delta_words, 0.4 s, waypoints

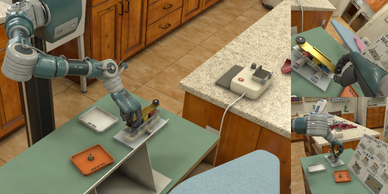R -2 1084 1313, -2 100 1, 86 2 -52, 28, tips 16 25 124, 24 68 125, 6 69 125, -10 40 60, -22 40 53. Base. Camera 2045, 3 59 80, 100 -5 0

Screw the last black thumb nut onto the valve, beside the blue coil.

R up 2 ccw 36 tipright 1 open 1t500499500i500499500m500500500r500500503l500500503 B500500500
